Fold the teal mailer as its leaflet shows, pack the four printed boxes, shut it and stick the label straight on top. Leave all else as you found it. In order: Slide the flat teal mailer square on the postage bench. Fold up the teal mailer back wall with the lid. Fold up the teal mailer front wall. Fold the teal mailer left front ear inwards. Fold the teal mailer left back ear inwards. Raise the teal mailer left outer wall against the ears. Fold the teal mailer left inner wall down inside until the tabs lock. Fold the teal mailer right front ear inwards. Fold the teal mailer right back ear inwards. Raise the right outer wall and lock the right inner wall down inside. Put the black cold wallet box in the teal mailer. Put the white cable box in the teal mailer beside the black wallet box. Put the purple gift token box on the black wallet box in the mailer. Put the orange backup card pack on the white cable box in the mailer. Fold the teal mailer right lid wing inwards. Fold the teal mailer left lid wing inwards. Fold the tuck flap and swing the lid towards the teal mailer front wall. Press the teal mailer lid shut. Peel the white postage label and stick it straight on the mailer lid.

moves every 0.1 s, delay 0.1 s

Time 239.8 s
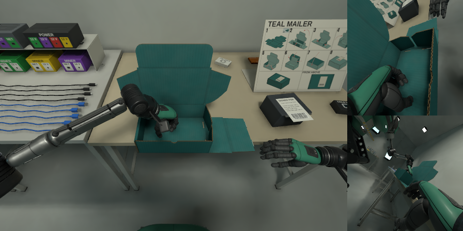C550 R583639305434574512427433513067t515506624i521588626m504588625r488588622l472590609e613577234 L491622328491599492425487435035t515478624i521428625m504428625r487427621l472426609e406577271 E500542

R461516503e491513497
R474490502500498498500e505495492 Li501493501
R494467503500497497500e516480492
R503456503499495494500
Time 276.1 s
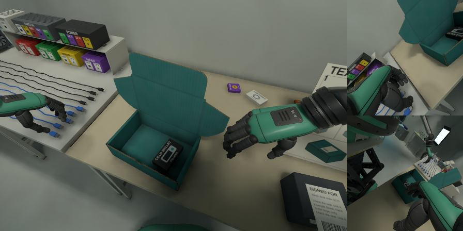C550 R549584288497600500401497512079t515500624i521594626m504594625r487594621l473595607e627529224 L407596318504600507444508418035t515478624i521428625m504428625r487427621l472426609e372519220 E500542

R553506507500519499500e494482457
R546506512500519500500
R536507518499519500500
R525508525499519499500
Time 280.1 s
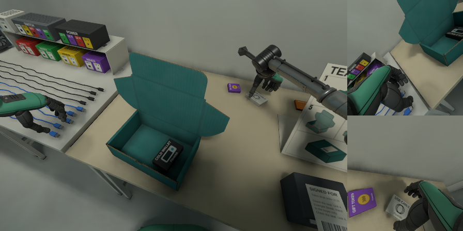C550 R592617377502600501585498553079t515500624i521594626m504594625r487594621l473595607e593560281 L407597318504600506444508418035t515478624i521428625m504428625r487427621l472426609e372519220 E500542

R501519499
R500510500
R500504499
hold
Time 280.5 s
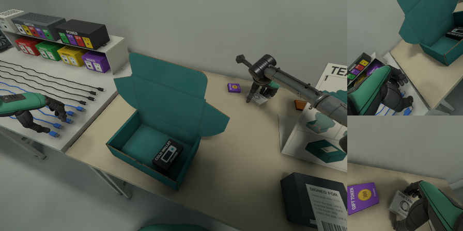C550 R592623376502600501585498553079t515500624i521594626m504594625r487594621l473595607e592561281 L407596318504600506444508418035t515478624i521428625m504428625r487427621l472426609e372519220 E500542

hold
Rt500504501i500499500m500497500r500497500l500498501
Rt500506501i500497500m500495500r500495500l500496502
Rt500505500m500495500r500495500
Ri500497500m500495500r500495500l500496501
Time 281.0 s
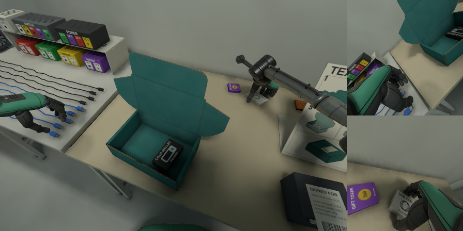C550 R592623376502600501585498553072t515504625i521592626m504590625r487591621l473592608e592561281 L407596318504600506444508418035t515478624i521428625m504428625r487427621l472426609e372519220 E500542

Rt500502500i500497500m500495500r500495500l500494501
Rt500504500i500497500m500495500r500495500l500494501
Ri500497500m500495500r500495500l500495500
Rt500503500i500497500m500495500r500495500l500496500
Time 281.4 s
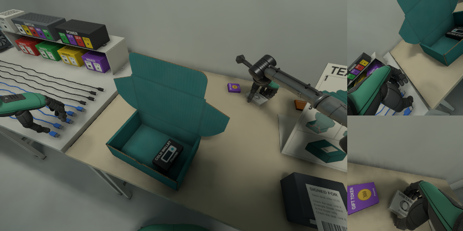C550 R592623376502600501585498553064t515508625i521588626m504584625r487585621l473585609e592561281 L407596318504600506444508418035t515478624i521428625m504428625r487427621l472426609e372519220 E500542

Rt500504500i500497500m500495500r500495500l499496500
Rt500504500i500497500m500495500r500495500l499496500
Rt500504500i500496500m500495500r500495500l500496500
Rt500499500m500499500r500495500l500496500
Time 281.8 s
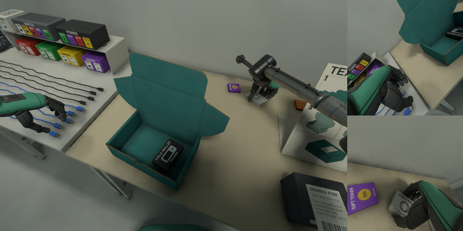C550 R592623376502600501585498553056t515511625i521585626m504579626r487579621l472580609e592561281 L407596318504600506444508418035t515478624i521428625m504428625r487427621l472426609e372519220 E500542

Ri500496500r501500500l500496500
Ri500496500r500501500l500496500
Ri500495500m500501500l500496500
Ri500495500l500495500
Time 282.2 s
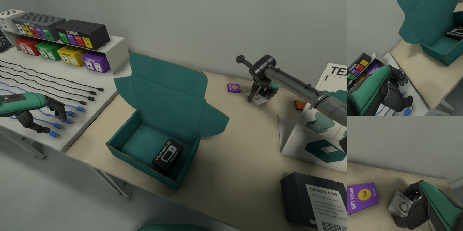C550 R592623376502600501585498553055t515510625i521580626m504578626r488578622l473575609e592561281 L407596318504600506444508418035t515478624i521428625m504428625r487427621l472426609e372519220 E500542

Ri500495500l500495500
Rt500504500i500498500m500498500l500502500
Rt501510499i500497499m500497499r500499500
Rt501514499i500495499m500496499
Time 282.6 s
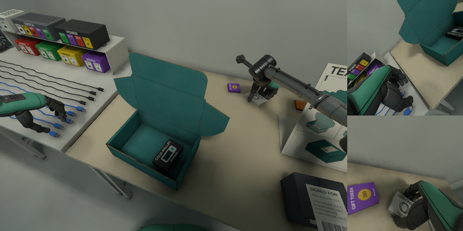C550 R592623376502600501585498553053t515510625i521577626m504578626r487578622l473572609e592561281 L407596318504600506444508418035t515478624i521428625m504428625r487427621l472426609e372519220 E500542

R500497500
R500485500t500513499i500492499m500495499r500498500l500499500
R500473499500499500500
R497476490500492500500
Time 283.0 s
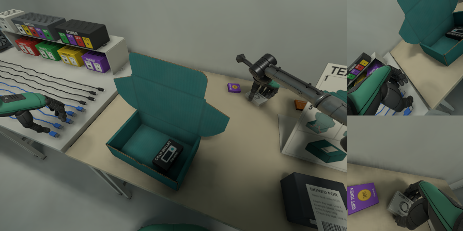C550 R592619376502600501585498553050t515512624i521577625m504577625r487577622l473574609e594559281 L407596318504600506444508418035t515478624i521428625m504428625r487427621l472426609e372519220 E500542

R494486480500485500500l500499500
R494492475500481500500
R493492475500480501500
R492492475499480501500
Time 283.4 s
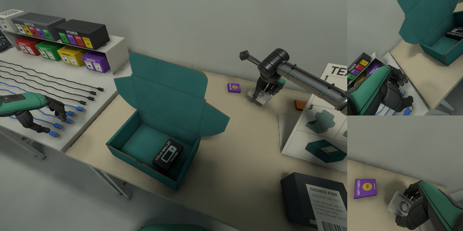C550 R590613369502600502571498570050t515512624i521577625m504577625r487577622l473573609e606558270 L407596318504600506444508418035t515478624i521428625m504428625r487427621l472426609e372519220 E500542

R492492476499481500500e524488475
R493492476500481500500
R493492476500481501500
R493492476500480501500
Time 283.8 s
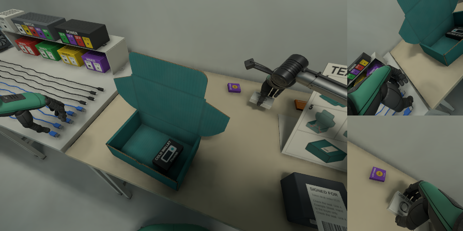C550 R587609358502600502549498587050t515512624i521577625m504577625r487577622l473573609e616553259 L407596318504600506444508418035t515478624i521428625m504428625r487427621l472426609e372519220 E500542

R493492476500480501500
R493492476500481500500
R493492476499481500500
R493492476499481501500
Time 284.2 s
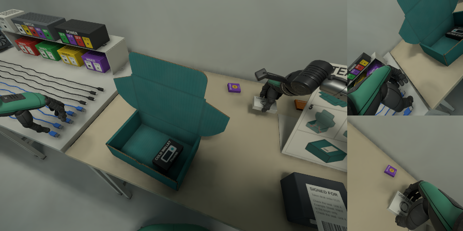C550 R583606348501600502522498598050t515512624i521577625m504577625r487577622l473573609e622547249 L407596318504600506444508418035t515478624i521428625m504428625r487427621l472426609e372519220 E500542

R493492476500481501500
R493492476500480500500
R493492476500480500500
R494491476500481501500
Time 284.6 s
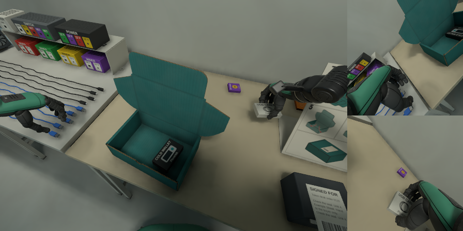C550 R580602338501600502492498600050t515512624i521577625m504577625r487577622l473573609e625541239 L407596318504600506444508418035t515478624i521428625m504428625r487427621l472426609e372519220 E500542

R494491476500481501500
R494490475500481500500
R495490474499481500500
R496489472499480500500
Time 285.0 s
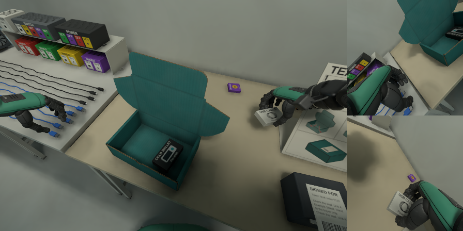C550 R578598327500600502465498594050t515512624i521577625m504577625r487577622l473573609e627534230 L407596318504600506444508418035t515478624i521428625m504428625r487427621l472426609e372519220 E500542

R497488471500480501500
R497487470500481501500
R498487469499481500500
R498487469499480500500
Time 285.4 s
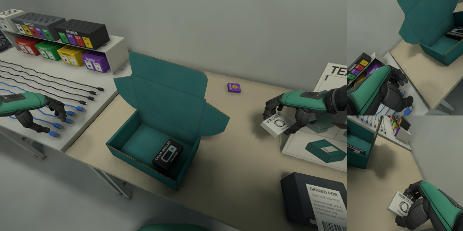C550 R576593315499600502440498580050t515512624i521577625m504577625r487577622l473573609e627526220 L407596318504600506444508418035t515478624i521428625m504428625r487427621l472426609e372519220 E500542

R498487469499480500500
R497487469499480500500e497495480
R495486470500480501500
R490487472500480501500
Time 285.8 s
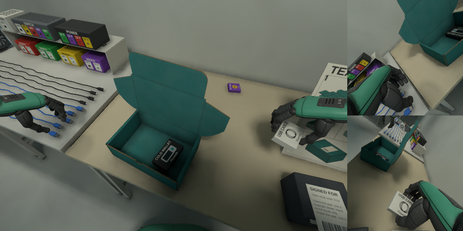C550 R575588302499600502419498559050t515512624i521577625m504577625r487577622l473573609e625523211 L407596318504600506444508418035t515478624i521428625m504428625r487427621l472426609e372519220 E500542

R482488475499480500500
R470490481499481499500
R459491486499481500500
R451492489499480500500
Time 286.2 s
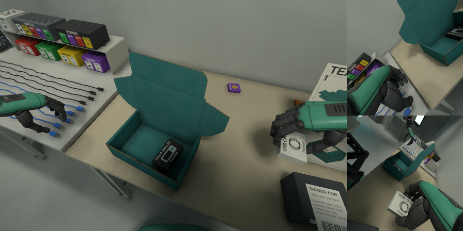C550 R565583292499600501406498534050t515512624i521577625m504577625r487577622l473573609e626525214 L407596318504600507444508418035t515478624i521428625m504428625r487427621l472426609e372519220 E500542

R447492490499480500500
R445493491499481500500
R445493492500482500500
R445495496500485500500
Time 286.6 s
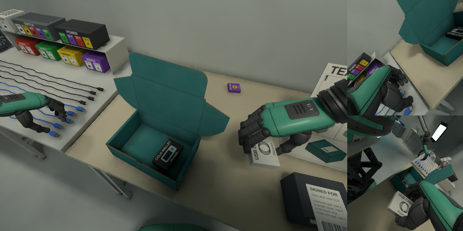C550 R542580288499600500400499506050t515512624i521577625m504577625r487577622l473573609e626535235 L407596318504600506444508418035t515478624i521428625m504428625r487427621l472426609e372519220 E500542

R445498500500489500500e481528565
R447505509500498500500
R449511517500507500500
R451516523500513501500
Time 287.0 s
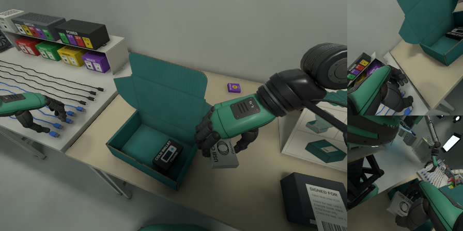C550 R519581290499600500400499496050t515512624i521577625m504577625r487577622l473573609e616547261 L407596318504600506444508418035t515478624i521428625m504428625r487427621l472426609e372519220 E500542

R453518525501516501500
R454519526501517501500
R454518526501517501500
R454518527501517501500
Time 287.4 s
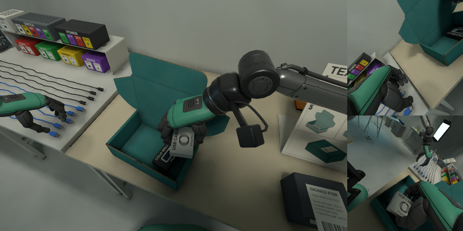C550 R499588300499600499402499518050t515512624i521577625m504577625r487577622l473573609e601554277 L407596318504600506444508418035t515478624i521428625m504428625r487427621l472426609e372519220 E500542

R454519527501517500500e459510527
R454519527501517500500
R458517525501516501500
R474512516501510501500
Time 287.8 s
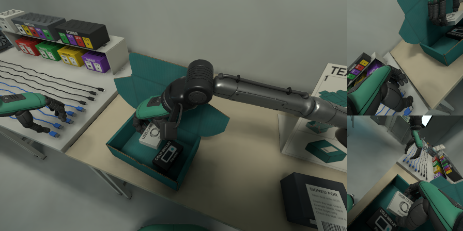C550 R479596311499600500409499541050t515512624i521577625m504577625r487577622l473573609e582559288 L407597318504600506444508418035t515478624i521428625m504428625r487427621l472426609e372519220 E500542

hold
R501501501
hold
Rt499513499m501496500r501498499
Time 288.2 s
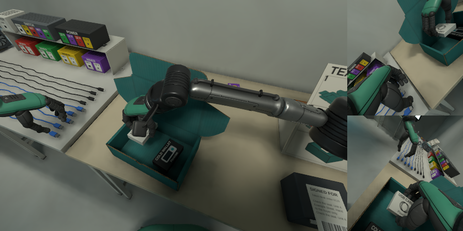C550 R474598314498600501411498546050t515512624i521577625m504577625r487577622l473573609e580560288 L407597318504600506444508418035t515478624i521428625m504428625r487427621l472426609e372519220 E500542

hold
R500500501
hold
hold
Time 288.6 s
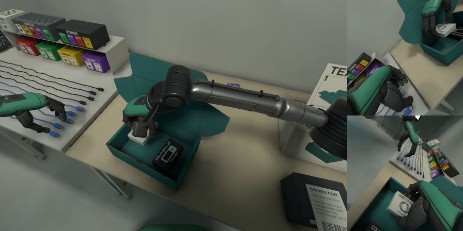C550 R475598314498600501411498546050t515512625i521577625m505577626r488577621l473573609e580560288 L407597318504600506444508418035t515478624i521428625m504428625r487427621l472426609e372519220 E500542

hold
R500517500
R499534501500501500500
R500538501t501513499r500499500
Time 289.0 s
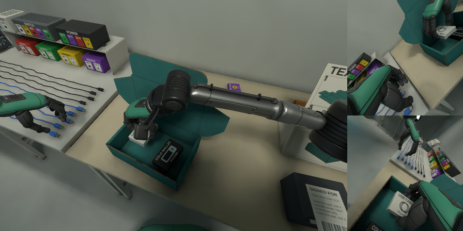C550 R474605315499600501411498546050t514512625i521577625m505577626r488577621l473573609e580563287 L407597318504600507444508418035t515478624i521428625m504428625r487427621l472426609e372519220 E500542

R500532500
R500530500
R500528499
R500517500
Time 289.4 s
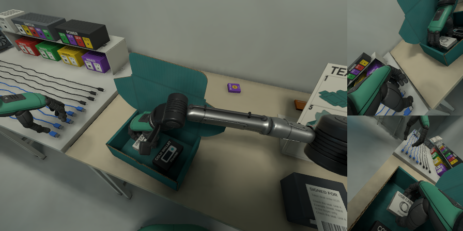C550 R474619314499600501411499547050t515512625i521577625m505577626r488577621l473573609e579569284 L407597318504600506444508418035t515478624i521428625m504428625r487427621l472426609e372519220 E500542

R500506500
hold
hold
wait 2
R500499500
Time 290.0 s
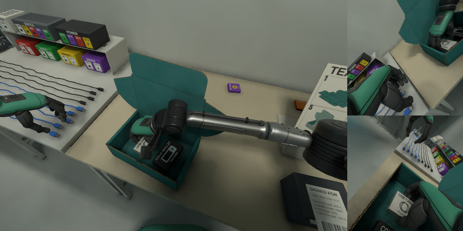C550 R474620314499600501412498547050t515512625i521577625m505577626r488577621l473573609e579569284 L407597318504600506444508418035t515478624i521428625m504428625r487427621l472426609e372519220 E500542

R500498500
hold
Rt502513499
hold
hold
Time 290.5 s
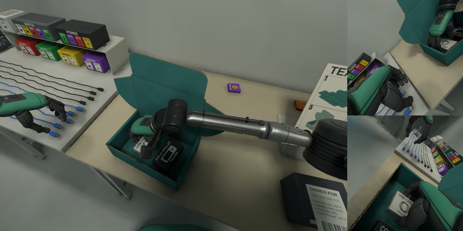C550 R474620314499600501412498547050t516512625i521577625m505577626r488577621l473573609e579569284 L407597318504600506444508418035t515478624i521428625m504428625r487427621l472426609e372519220 E500542

R500501500
R500502500
R500503499e501498501
R500504499
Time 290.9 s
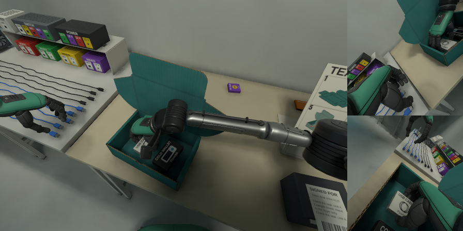C550 R474621314499600501412498547050t516512625i521577625m505577626r488577621l473573609e579569284 L407597318504600506444508418035t515478624i521428625m504428625r487427621l472426609e372519220 E500542

R501504500
R500503500
R500503500
R500500500
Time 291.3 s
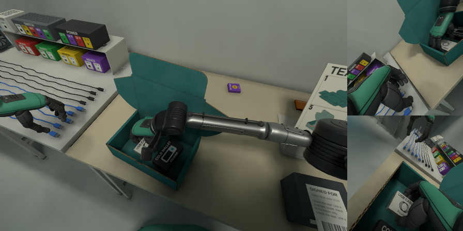C550 R474622314498600501412498547050t516512625i521577625m505577626r488577621l473573609e579569284 L407596318504600507444508418035t515478624i521428625m504428625r487427621l472426609e372519220 E500542

hold
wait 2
Rt499513499
hold
Rt500508499i500495499m500497499
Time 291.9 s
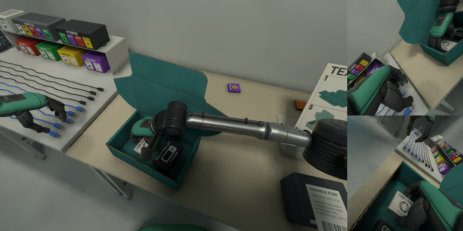C550 R474622314499600501412498547053t516510625i521578625m505578626r488577621l473573609e579569284 L407596318504600506444508418035t515478624i521428625m504428625r487427621l472426609e372519220 E500542

Rt500502500i500499500m500499500
Rt500499500i500501500m500501500r500501500l500501500
Rt500499500i500502500m500502500r500502500l500502500
Rt500498500i500502500m500502500r500503500l500503500
Rt500498500i500502500m500503500r500503500l500503500
Rt500494500i500507500m500508500r500508500l500509500
Rt499491500i500511500m500512500r500512500l500516499
Rt499495500l500514499
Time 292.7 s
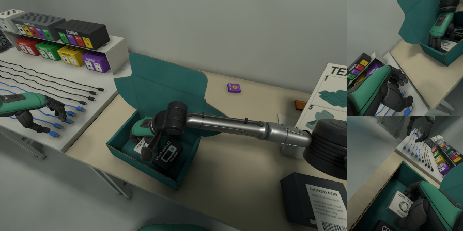C550 R474622314499600501412498547067t516504625i521586626m505586626r488586621l473585610e579569284 L407596318504600506444508418035t515478624i521428625m504428625r487427621l472426609e372519220 E500542

hold
R501496500l500502499
R501485500
R500473500
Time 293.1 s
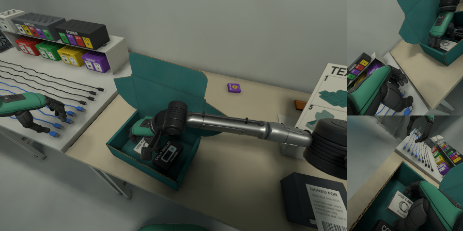C550 R475620314498600501412498547074t515502625i521590625m505591626r488591621l473590609e579568284 L407596318504600506444508418035t515478624i521428625m504428625r487427621l472426609e372519220 E500542

R500465499
R500461499
R500459500
R505464496500497500500
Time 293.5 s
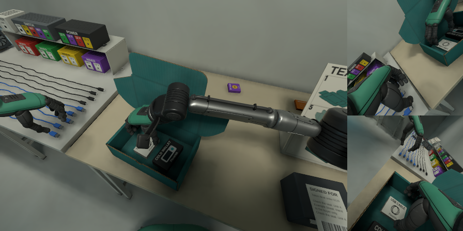C550 R475604315498600501412498547074t515502625i521590625m505591626r488591621l473589609e580563287 L407596318504600506444508418035t515478624i521428625m504428625r487427621l472426609e372519220 E500542

R522479484500490500500e523486495
R538493474500485500500
R545500468499482500500
R546501467499481500500
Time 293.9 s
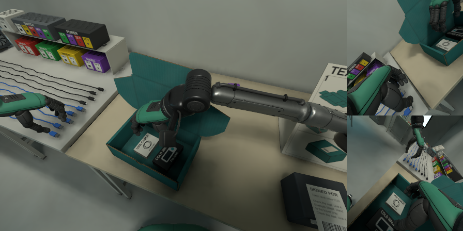C550 R488598305498600501404498529074t515502625i521591625m505591626r488591621l473589609e594558281 L407596318504600506444508418035t515478624i521428625m504428625r487427621l472426609e372519220 E500542

R545500468499482500500
R544500469499482500500
R545501469499481499500
R546500471499483499500
